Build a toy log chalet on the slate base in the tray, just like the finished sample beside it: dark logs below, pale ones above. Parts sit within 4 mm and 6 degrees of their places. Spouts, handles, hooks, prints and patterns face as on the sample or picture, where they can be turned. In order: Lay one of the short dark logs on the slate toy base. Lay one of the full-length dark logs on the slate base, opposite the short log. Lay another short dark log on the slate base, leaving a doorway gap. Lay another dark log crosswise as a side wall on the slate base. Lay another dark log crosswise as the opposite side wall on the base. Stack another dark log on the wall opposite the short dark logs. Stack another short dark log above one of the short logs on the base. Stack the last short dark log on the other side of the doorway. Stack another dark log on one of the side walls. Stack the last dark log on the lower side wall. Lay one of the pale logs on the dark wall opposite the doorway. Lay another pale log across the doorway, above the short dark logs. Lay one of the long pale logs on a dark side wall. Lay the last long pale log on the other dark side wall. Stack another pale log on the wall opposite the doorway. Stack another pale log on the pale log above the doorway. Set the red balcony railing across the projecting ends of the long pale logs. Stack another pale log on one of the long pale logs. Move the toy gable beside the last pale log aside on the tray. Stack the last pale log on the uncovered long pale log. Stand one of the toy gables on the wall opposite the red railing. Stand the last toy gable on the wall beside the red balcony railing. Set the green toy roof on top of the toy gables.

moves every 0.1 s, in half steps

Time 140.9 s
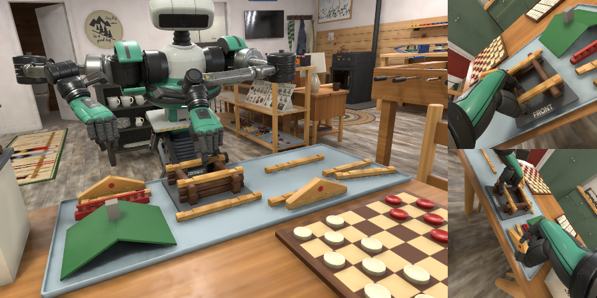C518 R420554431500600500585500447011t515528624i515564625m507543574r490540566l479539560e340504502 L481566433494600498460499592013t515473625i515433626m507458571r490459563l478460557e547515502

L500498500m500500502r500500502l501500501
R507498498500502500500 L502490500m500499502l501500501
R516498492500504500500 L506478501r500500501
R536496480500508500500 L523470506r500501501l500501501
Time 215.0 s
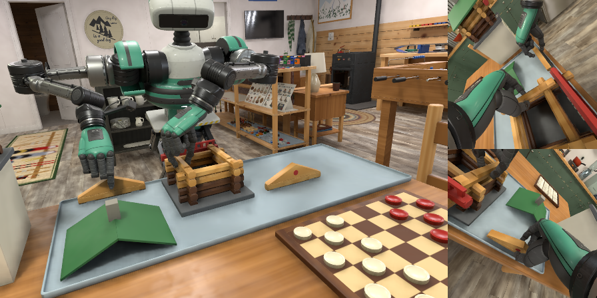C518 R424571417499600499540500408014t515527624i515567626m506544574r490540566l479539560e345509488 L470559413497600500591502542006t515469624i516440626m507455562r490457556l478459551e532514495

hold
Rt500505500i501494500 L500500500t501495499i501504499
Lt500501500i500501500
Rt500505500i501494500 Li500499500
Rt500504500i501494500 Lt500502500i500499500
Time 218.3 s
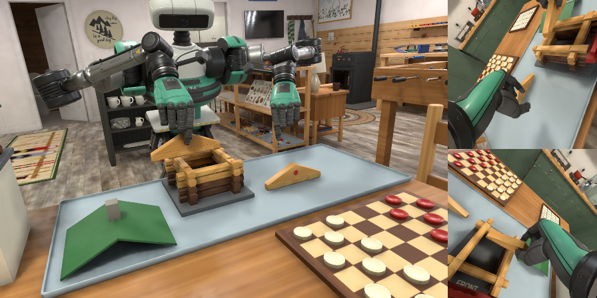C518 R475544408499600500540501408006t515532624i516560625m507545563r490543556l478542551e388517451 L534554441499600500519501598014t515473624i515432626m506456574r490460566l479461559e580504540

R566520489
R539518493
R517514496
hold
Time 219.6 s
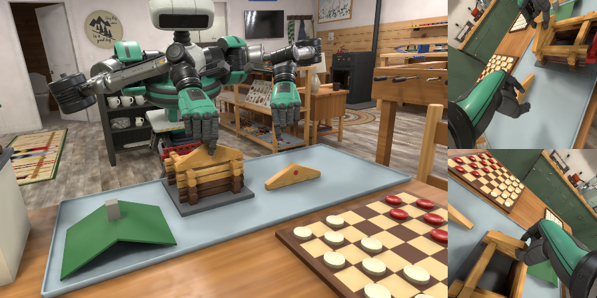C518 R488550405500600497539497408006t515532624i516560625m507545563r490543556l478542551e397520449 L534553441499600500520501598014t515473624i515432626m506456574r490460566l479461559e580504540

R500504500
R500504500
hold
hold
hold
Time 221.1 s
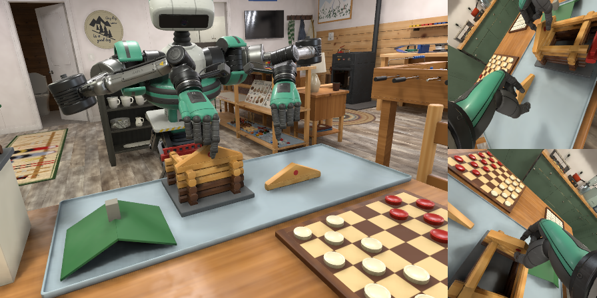C518 R488551406500600497539497408016t515525624i515570625m507543569r490541562l479540556e397520450 L534553441499600500520501598014t515473624i515432626m506456574r490460566l479461559e580504540

R500498500m500500506r500501503l500500503
R500496500m500500502r500500502l500500502
R500488500m499501502 L501500496500496500500
R498476500e500484498 L502504490500490500500
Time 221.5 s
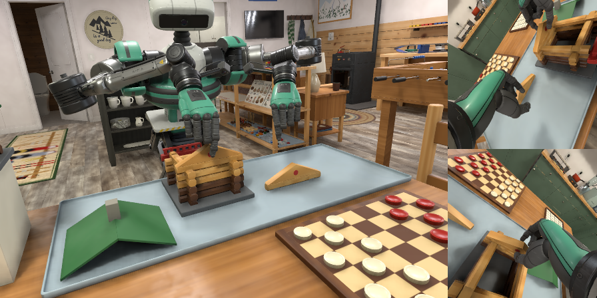C518 R488549405500600497539497408017t515525624i515570625m506543573r490541565l479540559e397520450 L534554441499600500517501598014t515473624i515432626m506456574r490460566l479461559e580504540

R489464493r500499501l500500501 L507510479500480500500
R472458479 L511518464500468500500
R446468458502500500500m500500501r500500501 L514526450500456500500
R419490437 L516530442500450500500
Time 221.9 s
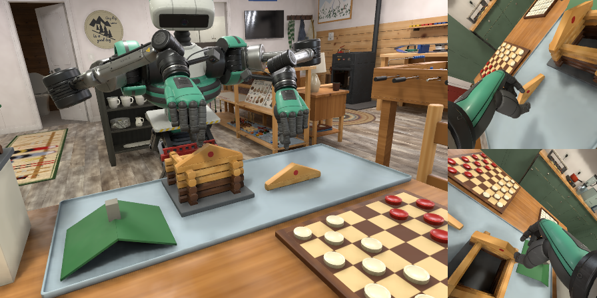C518 R480542399500600497539498408017t515525624i515570625m506543574r490540566l478540559e393516450 L537558432499600500491500600014t515473624i515432626m506456574r490460566l479461559e577505533

R403512425 L516526444499450498500
R398528420502498499500e442504519 L514522452499458498500e469500451
R400538422e450504519 L510516465498468500500
R403542425e461508517 L509510480498478500500
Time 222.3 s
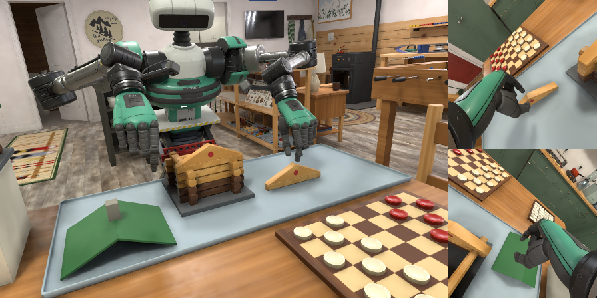C518 R458549382500600499539499408017t515525624i515570625m506543574r490540566l478540559e382517454 L540563423499600500463500593014t515473624i515432626m506456574r490460566l479461559e571506523

R415542436e472508514 L504506491
R431534446500500500500 L501500496500496498500
R450528461
R467518475 L500498500500500500500
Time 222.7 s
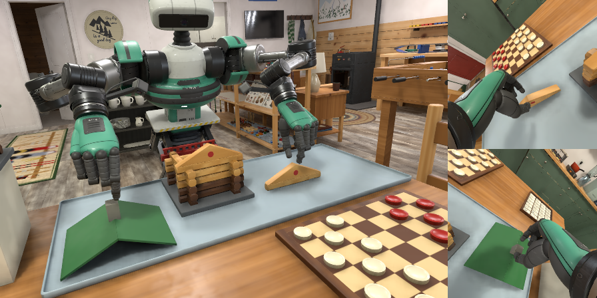C518 R445556372500600500540500408017t515525624i515570625m506543574r490540566l478540559e378519456 L540563422500600500460500592014t515473624i515432626m506456574r490460566l479461559e569506521

R482510487
R493502496
hold
hold
hold
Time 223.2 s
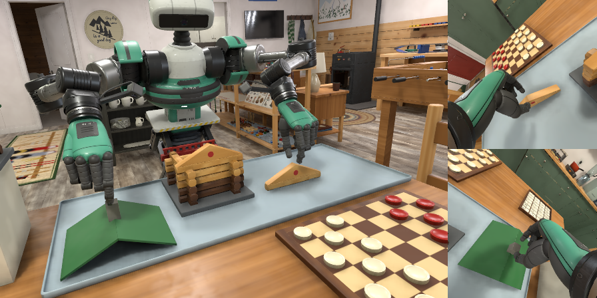C518 R443557371500600499539499408017t515525624i515570625m506543574r490540566l478540559e377520456 L540563422499600500461500592014t515473624i515432626m506456574r490460566l479461559e570506521

hold
L500508502
L498518501
L498526501
L500528500
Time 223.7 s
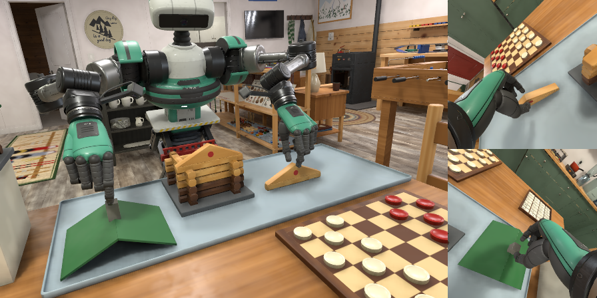C518 R443557371500600499539499408017t515525624i515570625m506543574r490540566l478540559e377520456 L540567422499600500460500592014t515473624i515432626m506456574r490460566l479461559e569508521

L500524500
L500516500
L500510500
L500506500
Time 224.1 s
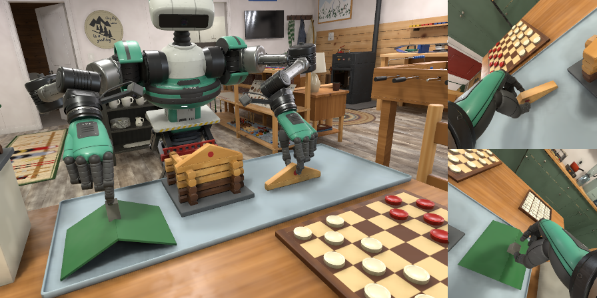C518 R443557371500600499539499408017t515525624i515570625m506543574r490540566l478540559e377520456 L540571422499600500461500592014t515473624i515432626m506456574r490460566l479461559e569510520

L500504500
hold
hold
L500498502
Lt500497500i500505499
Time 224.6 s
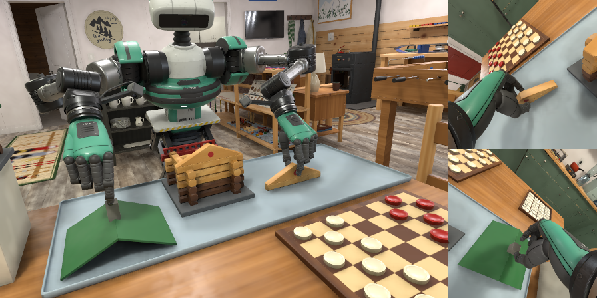C518 R443557371500600499539499408017t515525624i515570625m506543574r490540566l478540559e377520456 L540572422499600500461500592014t515473624i515432626m506456574r490460566l479461559e569510520

Lt500495500i501507500
Lt500495500
Lt500496500i501506500
Lt500498500i500502499
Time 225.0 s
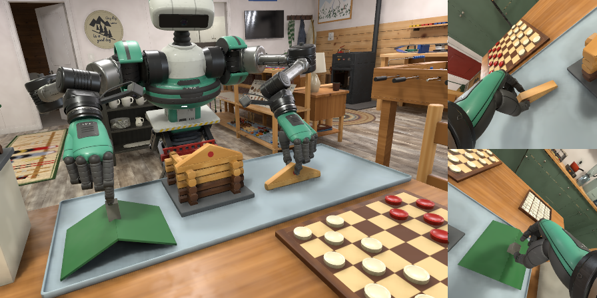C518 R443557371500600499539499408017t515525624i515570625m506543574r490540566l478540559e377520456 L540571422499600500461500592007t515469625i516438626m506456574r490460566l479461559e569510521

Lt500496499i500506498m500500499r500500499
Lt501492497i501510497m500500497r500500497l500500497
Lt501491497
L500496500m500500497r500500497
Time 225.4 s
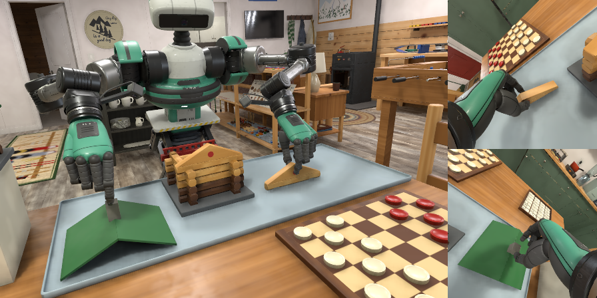C518 R443557371500600499539499408017t515525624i515570625m506543574r490540566l478540559e377520456 L540572422499600500461500592006t515469624i516440625m506456572r490460564l479460557e569510521

L500486500m500500497r500500497l501500498
L500468500m500500497l501499498
L498442501m500500497r500500497l500499498
L494416501e500460502
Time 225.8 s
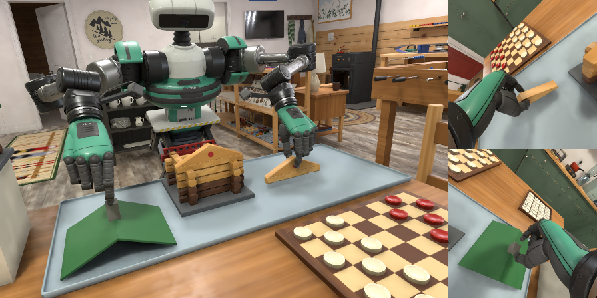C518 R443557371500600499539499408017t515525624i515570625m506543574r490540566l478540559e377520456 L540565422499600500461500592006t515468624i516440626m506456568r491460560l479460555e570508521

L474396504m500500497r500500497l500500498e493450496
L451392507e486452490
L425408513m500500497r499499498l500499498e476456480
R500500500 L404428516
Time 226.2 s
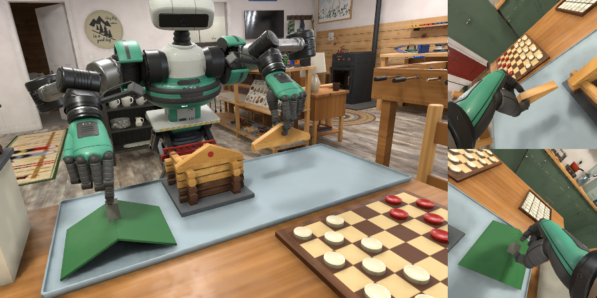C518 R443557371500600499539499408017t515525624i515570625m506543574r490540566l478540559e377519456 L530544423499600500461500592006t515468624i516440626m507456565r490460558l479459552e567497519

L387452516500498500500m500499498l500499499
L381472516m500499498r500499499
L376488517e443478455
L378502520
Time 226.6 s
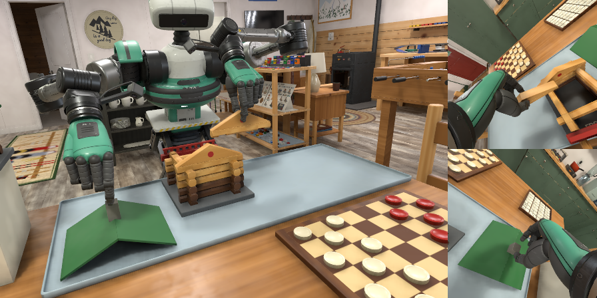C518 R443557371500600499539499408017t515525624i515570625m506543574r490540566l478540559e377519456 L505537427499600500460500592006t515468624i516440626m507455563r490459556l478458552e557492510

L382518519502500500500r500498499l500500499
L393528517
L417534513
L440538508e460506478
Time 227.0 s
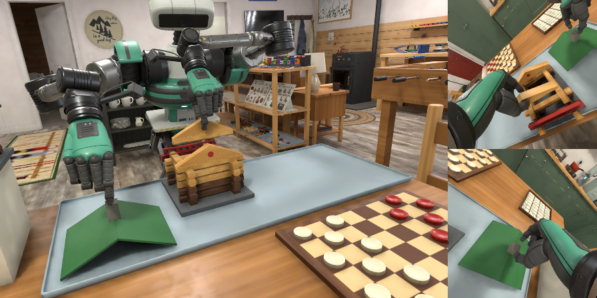C518 R443557370500600499539499408017t515525624i515570625m506543574r490540566l478540559e377519456 L482542431500600501460499592006t515468624i516440626m507455563r490457556l478458551e544493502

L466532506e478504488
L485522504e491508494
L496512501
hold
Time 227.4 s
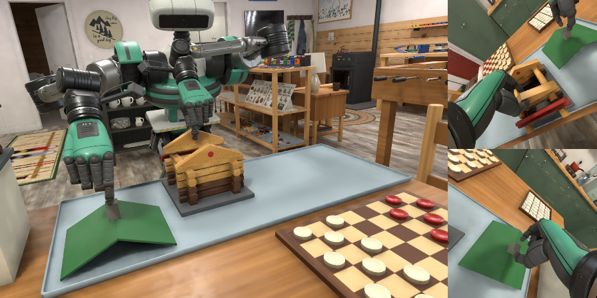C518 R443557371500600499539499408017t515525624i515570625m506543574r490540566l478540559e377520456 L477548431499600501460499591006t515468624i516440626m507455563r490457556l478458551e540495500

hold
hold
hold
R500504502 L500504500502498500500
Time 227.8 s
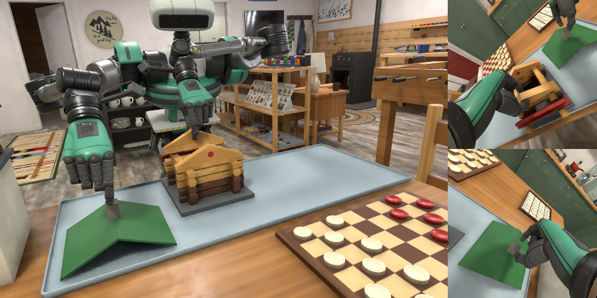C518 R443557371500600499539499408017t515525624i515570625m506543574r490540566l478540559e377520456 L477548431499600501460499591006t515468624i516440626m507455563r490457556l478458551e540495500

R499510504 L500508498
R500518502 L500508498502500500500
R500524500 L500508500
R500522500 L500508502
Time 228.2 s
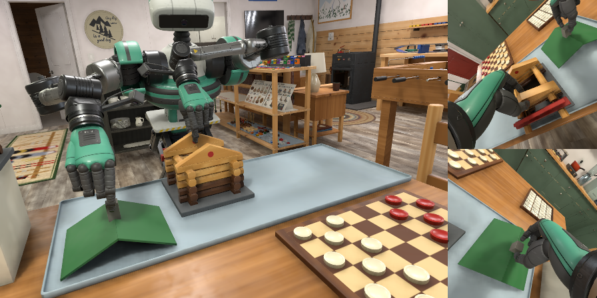C518 R443561371500600499540499408017t515525624i515570625m506543574r490540566l478540559e377521457 L477550431499600502459498591006t515468624i516440626m507455563r490457556l478458551e540496499

R500516502 L500506502
R500508502 L500502500
R500504500 L500502500
R500502500
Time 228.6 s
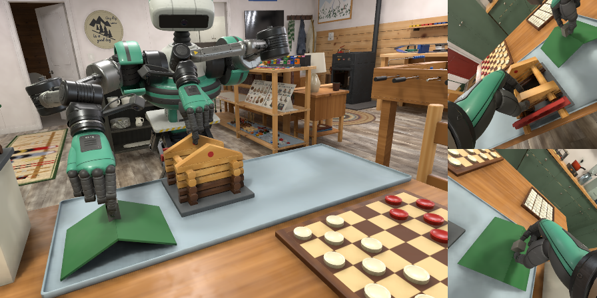C518 R443563371500600499539499408017t515525624i515570625m506543574r490540566l478540559e377522457 L477551431499600502459498591006t515468624i516440626m507455563r490457556l478458551e540496499

hold
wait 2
Rt500504501i500495500 Lt500496499i501505499
Lt500501500i500501500
Rt500504500i500494500 Li500499500
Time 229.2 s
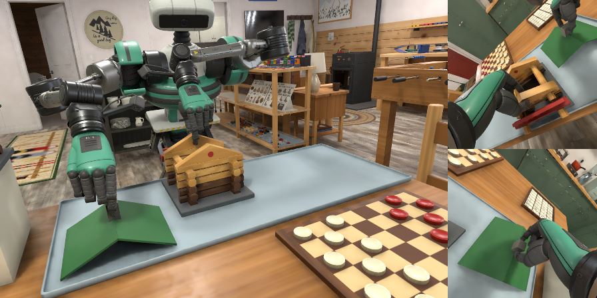C518 R443563371500600499539499408014t515526625i515568626m506543574r490540566l478540559e377522457 L477551431499600502459498591007t515469624i516439626m507455563r490457556l478458551e540496499

Rt500506500i501494500 Lt500501500i500499500
Ri501494500 Lt500502500i500498500
Rt500501499i500497499 Lt500503500i499497500
Rt500506498i500492498m500500499r500500499l501500499 Lt500506500i499493499m500501504r500502504l500501503
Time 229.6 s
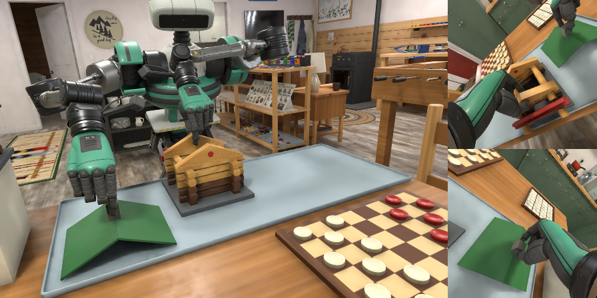C518 R443563371500600499539499408009t515530625i516564626m506543574r490540566l478540559e377522457 L477551431499600502459498591010t515471624i515437626m507455563r490457556l478458551e540496499

Rt501512496i502488496m500500497r500500497l501500497 Lt500504500
Rt501515495i502486495 Li500496500m500501507r500502507l501502506
Rm500500497r500500497l500500497 Lm500500505l501501503
Rt501515496i502486496m500500497r500500497 Lm500499504r500500504
